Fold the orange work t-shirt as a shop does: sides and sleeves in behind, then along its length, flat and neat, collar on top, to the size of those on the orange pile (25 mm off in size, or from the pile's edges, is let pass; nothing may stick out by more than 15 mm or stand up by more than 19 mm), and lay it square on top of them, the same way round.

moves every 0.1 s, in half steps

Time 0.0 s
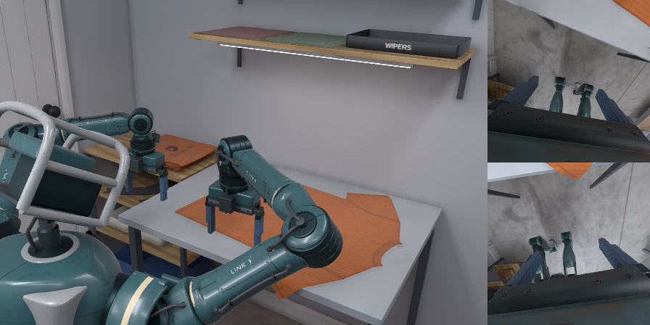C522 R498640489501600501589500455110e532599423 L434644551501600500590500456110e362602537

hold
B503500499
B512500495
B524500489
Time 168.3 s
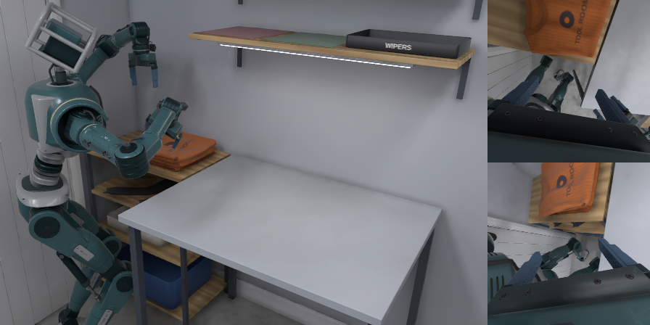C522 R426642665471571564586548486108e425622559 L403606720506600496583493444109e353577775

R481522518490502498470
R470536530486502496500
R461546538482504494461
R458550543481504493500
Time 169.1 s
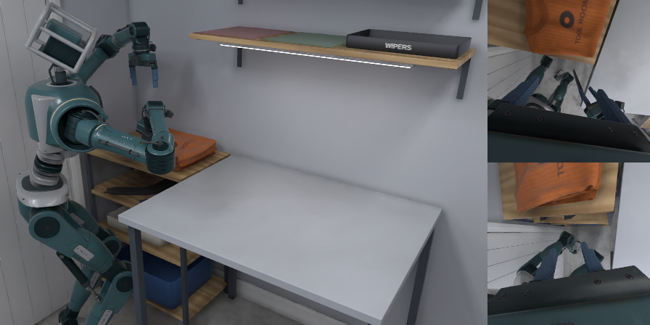C522 R411660681480587545588536471041e442629585 L403606720506600496583493444109e353577775

R457540549479504494460
R457538549481504493500e526504612
R456536550482504494500e516500612
R457532552485504494500
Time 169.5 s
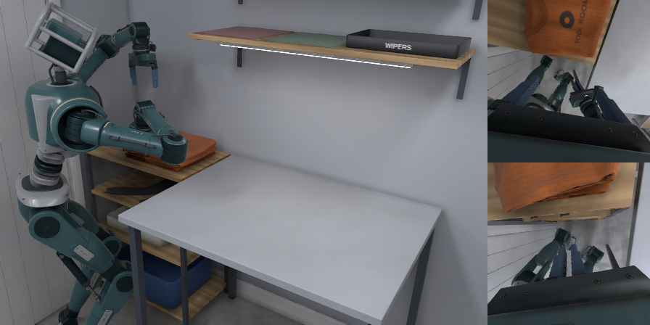C522 R402668692485593532589527463005e447631609 L403606720506600496583493444109e353577775

R457530554485502494500
R457528554485502494500
R457528554485502494500
R458526556486504493500
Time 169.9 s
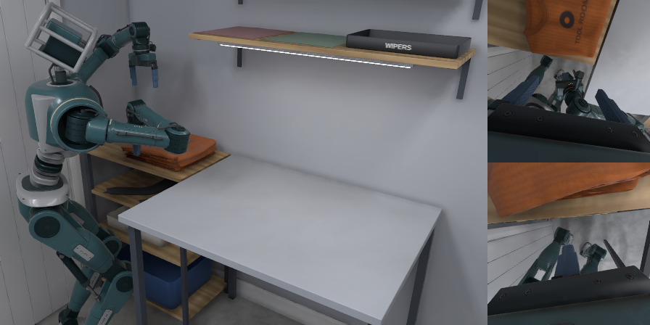C522 R392675704490597521589518459000e445632633 L403606720506600496583493444109e353577775

R459526557485504494500
R459526557481504493500
R464528556479504491500
R469530560485502492500 L498500501
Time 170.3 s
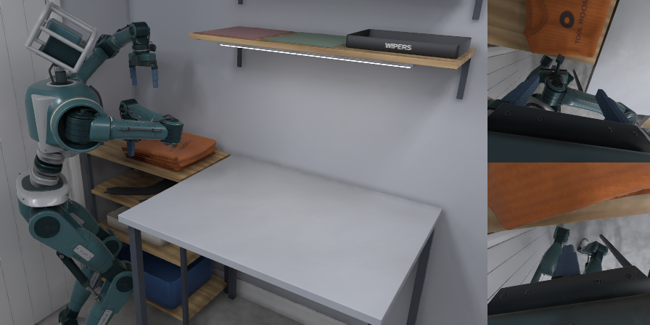C522 R384681716496600508589507454000e436631655 L403606720506600496583493444109e353577775

R475532560491500495500
R481528549492500496500
R490520535492500496500
R497510518
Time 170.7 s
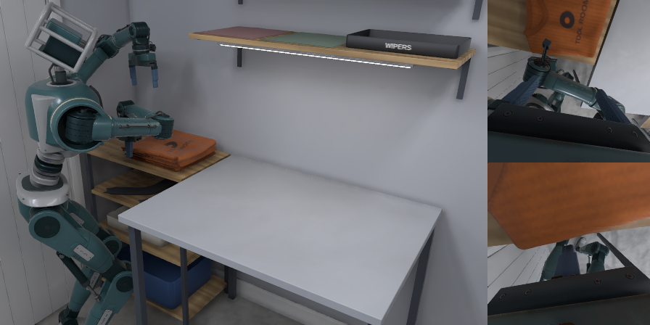C522 R380686727500600500589500453000e426632667 L403606720506600496583493444109e353577775

hold
hold
hold
R500500500500500500540
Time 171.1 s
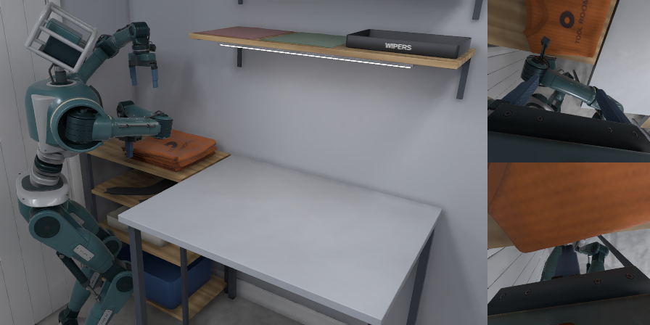C522 R380687727500600500589500454000e426632667 L403606720506600496583493444109e353577775

R501500502500500500540
R501500504501498502540
R501498504501498502540
R501498504500500500540
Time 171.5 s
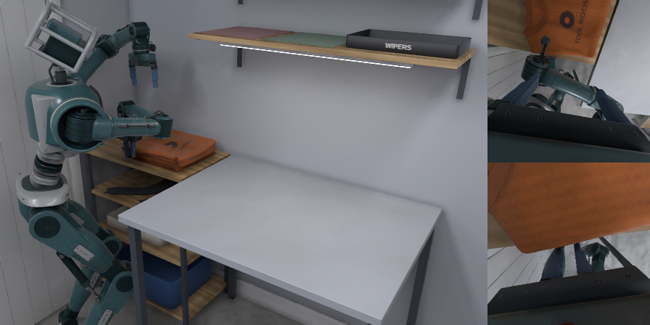C522 R380687728499600500589501454026e426632667 L403606720506600496583493444109e353577775

R502498506500500500540
R502500506500500500540
R502500506500500500536
R502500506
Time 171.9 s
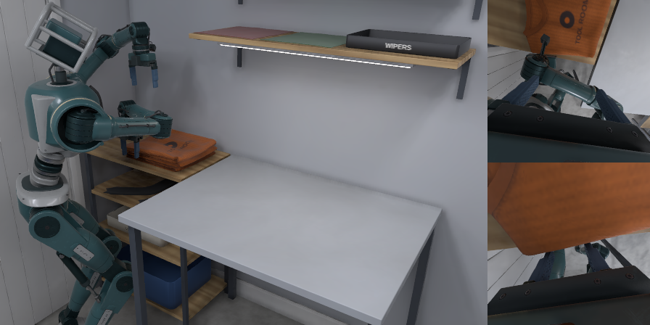C522 R380687729499600500589501454062e425632668 L403606720506600496583493444109e353577775

R504498507
R504498507
R502500506
R502500506
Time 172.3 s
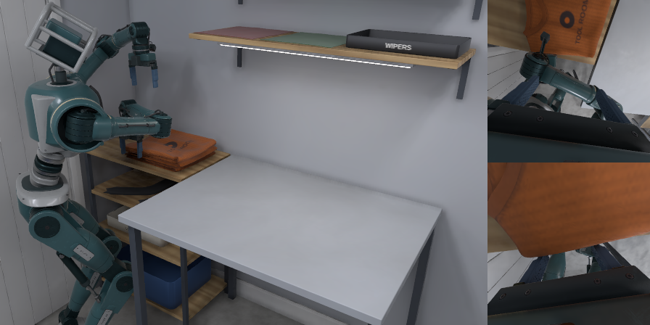C522 R381686731499600500589501454080e425631669 L403606720506600496583493444109e353577775

R504500507
R505500506
R505500506
R505500509
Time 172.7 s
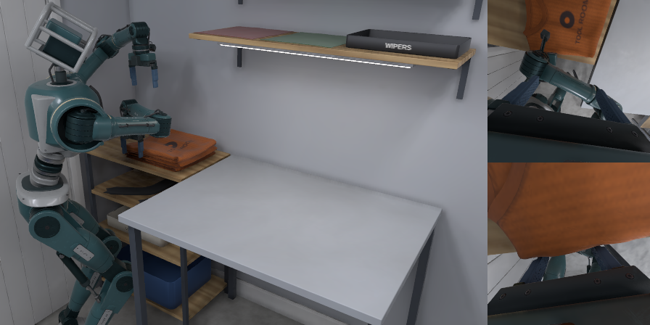C522 R382686732499600500589501454080e424631669 L403606720506600496583493444109e353577775

R505500509
R505500509
R505500506
R505500506
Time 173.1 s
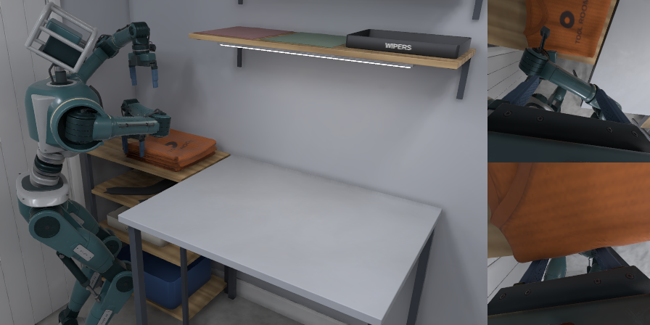C522 R383686734499600500589501454080e424631670 L403606720506600496583493444109e353577775

hold
R500500503
hold
hold
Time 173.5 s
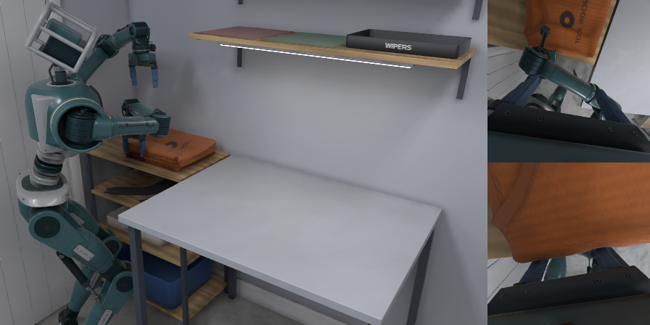C522 R383686735499600500589501454080e424631670 L403606720506600496583493444109e353577775

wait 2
R498500494
R494500487502502499500
R490500479
R487498475499502498500
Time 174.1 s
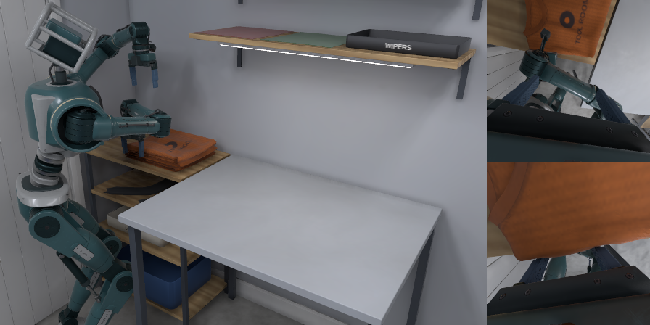C522 R382686732500600501589500454080e425631669 L403606720506600496583493444109e353577775

R485492473
R487486475
R488482476
R488482476
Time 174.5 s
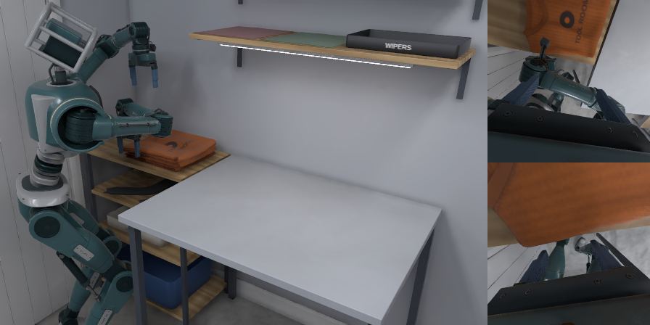C522 R379684726501600500588500453080e426630667 L403606720506600496583493444109e353577775

R486480478
R488478479e505498496
R492482484e503500497
R495490488
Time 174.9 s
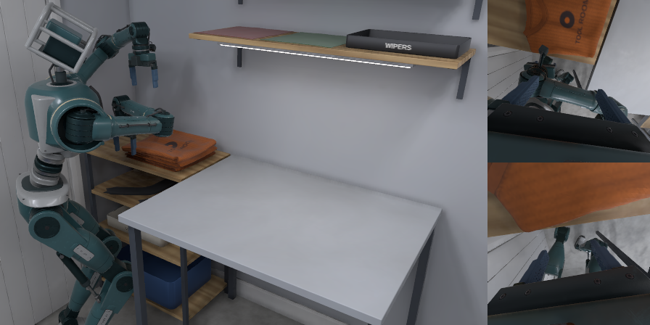C522 R377680722501600500588500453080e428629666 L403606720506600496583493444109e353577775

R498494494
hold
hold
hold
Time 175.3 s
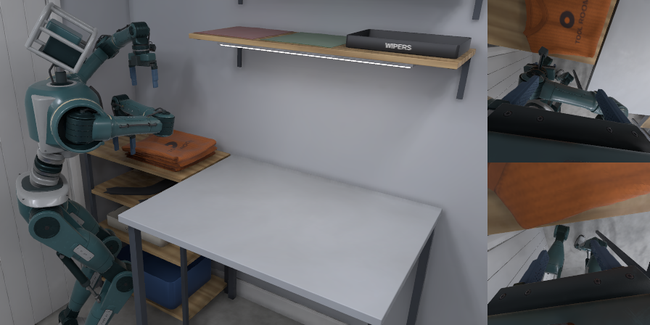C522 R376679721501600500588500453080e428629666 L403606720506600496583493444109e353577775

R505494506506498498496
R510488512512496495488
R518482519519494492500
R525480526522492489493
